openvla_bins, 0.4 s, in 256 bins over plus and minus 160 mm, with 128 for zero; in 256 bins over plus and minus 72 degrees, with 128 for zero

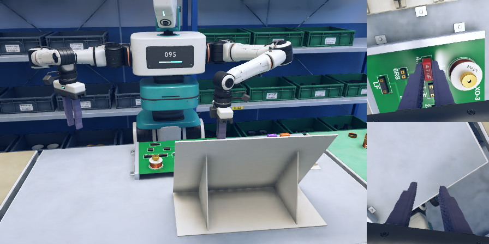R -417 7 1160, 0 92 39, -81 -23 54, 40. L 144 90 1175, 1 92 40, 14 39 -91, 15. Base. Camera 1423, 0 -92 -40

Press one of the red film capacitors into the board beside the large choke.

128 128 128 128 128 128 80 128 130 128 128 128 128 59 128 128 128
